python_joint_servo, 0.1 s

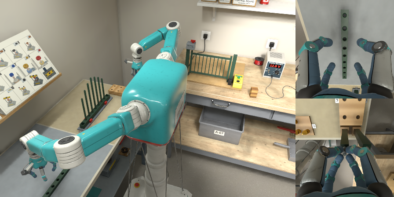R joints 72 106 -78 142 -85 72 7, 273 -381 196, 1 0 -100, -71 -70 0, 13, tips 0 -13 123, 12 0 124, 0 13 123, -13 0 123. L joints 68 95 -84 102 -81 69 66, 395 506 149, -1 0 -100, 69 72 -1, 68, tips 0 41 123, 41 0 123, 0 -41 123, -41 0 123. Torso joints 517. Base. Camera -338 1038 1132, 29 -75 -59, -94 -35 -1
right.servo_j([1.249, 1.850, -1.362, 2.477, -1.491, 1.259, 0.120])
right.gripper.move(0.013)
right.move_thumb(0.000, -0.013, 0.123)
right.move_index(0.012, 0.000, 0.124)
right.move_middle(0.000, 0.013, 0.123)
right.move_ring(-0.013, 0.000, 0.123)
left.servo_j([1.193, 1.650, -1.471, 1.778, -1.418, 1.204, 1.158])
left.gripper.move(0.068)
left.move_thumb(0.000, 0.041, 0.123)
left.move_index(0.041, 0.000, 0.123)
left.move_middle(0.000, -0.041, 0.123)
left.move_ring(-0.041, 0.000, 0.123)
torso.move(0.517)
base.move(0.000, 0.000, 0.000)

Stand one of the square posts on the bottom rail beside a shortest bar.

right.servo_j([1.227, 1.837, -1.374, 2.479, -1.525, 1.240, 0.135])
right.gripper.move(0.005)
right.move_thumb(0.000, -0.009, 0.123)
right.move_index(0.006, 0.000, 0.123)
right.move_middle(0.000, 0.008, 0.123)
right.move_ring(-0.008, 0.000, 0.123)
